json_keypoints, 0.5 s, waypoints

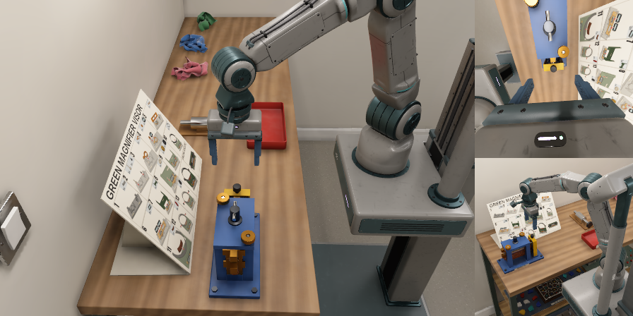R 475 230 1103, 0 0 -100, 100 0 0, 84. Base. Camera 431 913 1684, 4 -76 -65, -100 -4 -2
{"arm": {"points": [474.7, 230.1, 1222.8, 422.7, 229.9, 1102.8, 526.7, 230.0, 1102.9]}, "base": [0.0, 0.0, 0.000]}

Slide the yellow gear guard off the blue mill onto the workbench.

{"arm": {"points": [473.8, 227.4, 1078.0, 421.9, 227.0, 958.0, 525.9, 227.9, 958.1]}, "base": [-0.1, 0.0, 0.000]}
